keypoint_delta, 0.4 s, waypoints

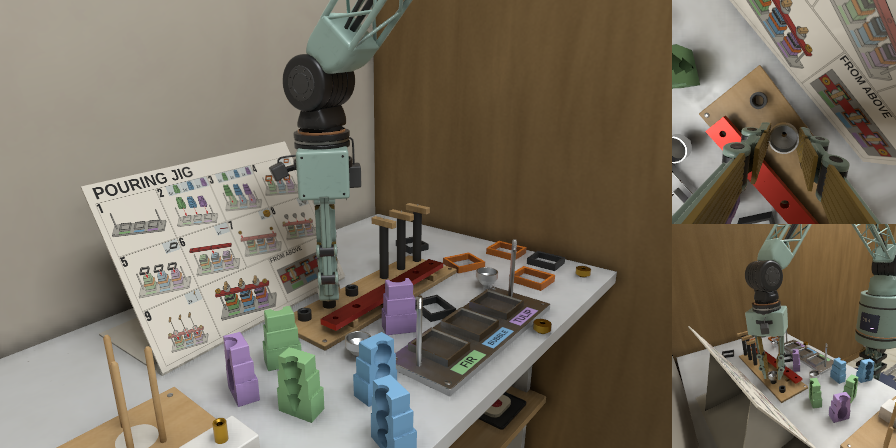R -27 397 852, 0 100 -1, -2 1 100, 38. Camera 456, -1 32 95, 100 3 0

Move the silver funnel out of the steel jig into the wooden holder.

R500500500500500490500500510
